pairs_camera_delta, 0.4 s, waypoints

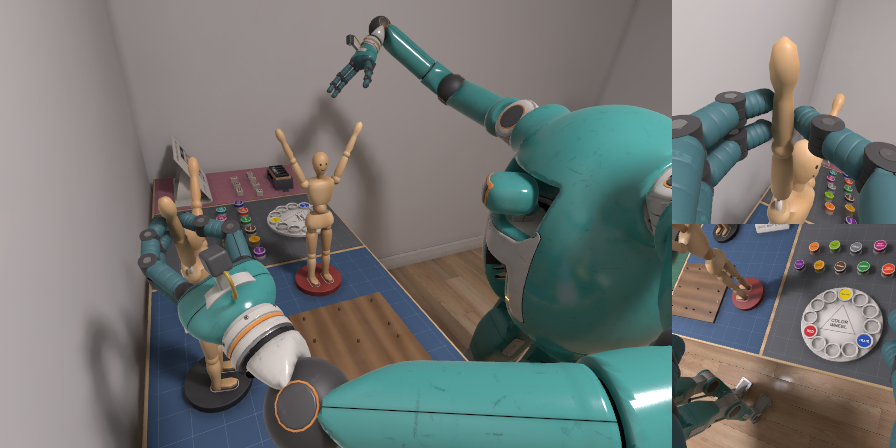R 38 -412 1062, -43 87 -22, -65 -13 75, 126, tips 0 -75 146, 12 74 147, -12 74 147. L -175 6 390, -66 -59 47, 75 -45 48, 10, tips 0 14 146, 12 -13 146, -12 -14 147. Base. Camera 584, 4 -87 -49

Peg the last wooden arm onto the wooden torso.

R: position x=+0 y=+0 z=+0 | L: position x=-5 y=-3 z=+4 rotation rx=+0.1 ry=-0.1 rz=-0.1 grip=-10 thumb thumb_x=+0 thumb_y=-4 thumb_z=-1 index index_x=+0 index_y=+1 index_z=+0 middle middle_x=+0 middle_y=+4 middle_z=-1 | base forward=+0 left=+0 turn_left=+0.0
